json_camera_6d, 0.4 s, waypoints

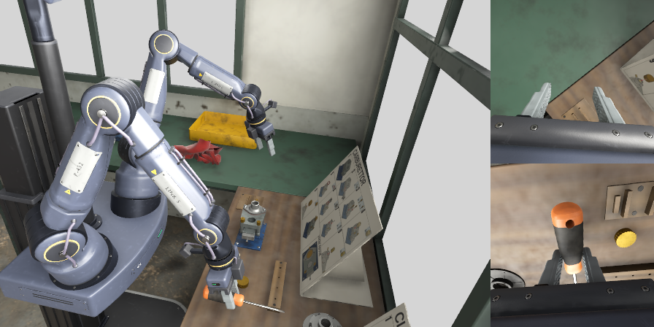R -32 328 832, 18 87 45, 22 -48 85, 29. L 77 -54 1266, 28 76 59, 58 36 -73, 61. Base. Camera 757, 5 -86 -50
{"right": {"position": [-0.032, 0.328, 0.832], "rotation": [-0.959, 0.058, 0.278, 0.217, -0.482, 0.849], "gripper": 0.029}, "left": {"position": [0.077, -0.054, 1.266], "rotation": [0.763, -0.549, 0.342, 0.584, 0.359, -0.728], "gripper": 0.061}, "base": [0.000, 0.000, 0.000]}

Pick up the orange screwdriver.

{"right": {"position": [-0.028, 0.269, 0.834], "rotation": [-0.856, -0.070, 0.513, 0.447, -0.599, 0.664], "gripper": 0.000}, "left": {"position": [0.068, -0.057, 1.184], "rotation": [0.203, -0.614, 0.763, 0.958, -0.037, -0.285], "gripper": 0.056}, "base": [0.000, 0.001, 0.000]}
